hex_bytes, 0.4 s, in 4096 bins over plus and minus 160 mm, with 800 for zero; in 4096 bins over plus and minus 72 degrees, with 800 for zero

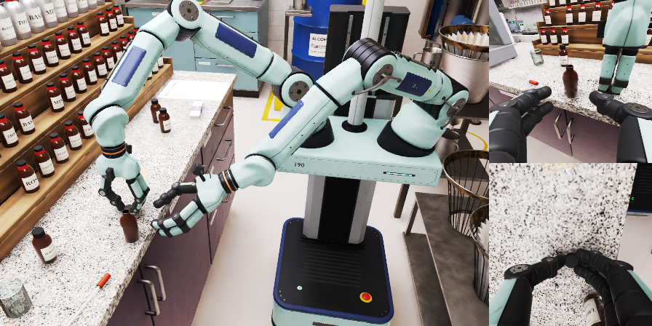R -340 700 826, -1 100 0, 98 1 -18, 15, tips 0 -20 176, 15 17 178, -15 17 178. L -220 654 736, -90 39 -19, -21 0 98, 66, tips 0 45 177, 15 -43 178, -15 -43 178. Camera 722, -1 56 83, 100 1 0

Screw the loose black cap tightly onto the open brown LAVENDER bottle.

7C281A5898047FF7A2FFF80080080080080080080080080082280EA387FE8B4804A308007C37FA8008367FA8008367FA
